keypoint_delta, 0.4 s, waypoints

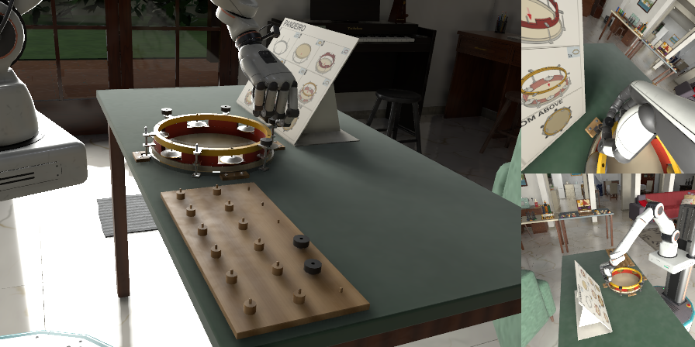R 53 370 1205, 1 100 0, 63 0 -78, 8, tips 23 44 155, 25 85 156, 9 62 92, -14 58 82, -30 58 75. Base. Camera 426, 2 38 92, 100 -6 0

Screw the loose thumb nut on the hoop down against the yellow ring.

R500500504519500495478500499t502509497i501494497m500502498r500502498l500501498 B500500500
